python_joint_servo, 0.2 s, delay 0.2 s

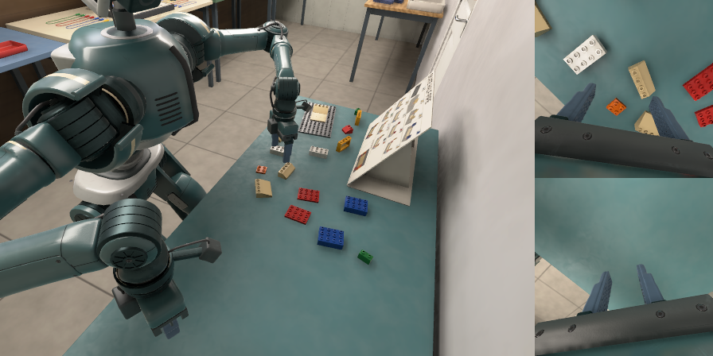R joints 119 106 -109 130 -90 101 -24, 270 -421 152, 0 0 -100, 77 -64 0, 39. L joints 87 52 -99 126 -98 82 109, 353 178 71, 0 0 -100, 55 -83 0, 81. Torso joints 323. Base. Camera 445 -595 632, -12 74 -66, 98 21 5
right.servo_j([2.068, 1.842, -1.906, 2.277, -1.577, 1.763, -0.415])
right.gripper.move(0.039)
left.servo_j([1.519, 0.899, -1.730, 2.199, -1.717, 1.429, 1.898])
left.gripper.move(0.081)
torso.move(0.323)
base.move(0.000, 0.000, 0.000)

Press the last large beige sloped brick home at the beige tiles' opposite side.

right.servo_j([2.069, 1.843, -1.905, 2.278, -1.575, 1.765, -0.416])
left.servo_j([1.469, 0.572, -1.727, 2.159, -1.759, 1.441, 1.971])
